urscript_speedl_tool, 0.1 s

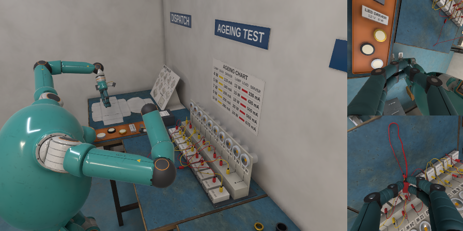R -73 640 956, 17 93 34, 8 -35 93, 6, tips 0 -11 144, 12 12 146, -12 12 146. L -426 594 1351, 24 86 -45, 41 -51 -75, 0, tips 0 5 144, 12 -3 146, -12 -3 146. Base. Camera 824, -2 45 89, 100 3 0

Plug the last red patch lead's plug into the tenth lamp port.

speedl(in_tool([-0.007, -0.011, -0.243, -0.55, -0.10, -0.01]), a=5) # right
rq_move(255) # right
set_thumb([0.000, 0.000, 0.000]) # right
set_index([0.000, 0.000, 0.000]) # right
set_middle([0.000, 0.000, 0.000]) # right
speedl(in_tool([0.000, 0.000, 0.000, 0.00, 0.00, 0.00]), a=5) # left
rq_move(254) # left
set_thumb([0.000, 0.000, 0.000]) # left
set_index([0.000, 0.000, 0.000]) # left
set_middle([0.000, 0.000, 0.000]) # left
set_base([0.000, 0.000, 0.00])
